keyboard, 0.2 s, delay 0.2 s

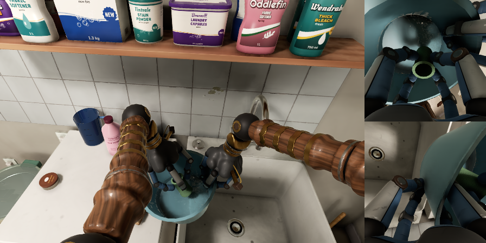R 108 682 436, -30 95 -6, -77 -21 60, 5, tips 0 -12 177, 11 1 178, 1 12 179, -11 -1 178. L -3 642 419, 45 88 -16, 82 -33 47, 43, tips 0 28 179, 33 0 179, 0 -34 178, -30 0 179. Camera 1740, 1 66 75, 100 -1 0

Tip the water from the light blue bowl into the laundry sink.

R> d45 r9 s13 k1 l2 x5 L> d42 r3 s13 k1 q1 l3 x15
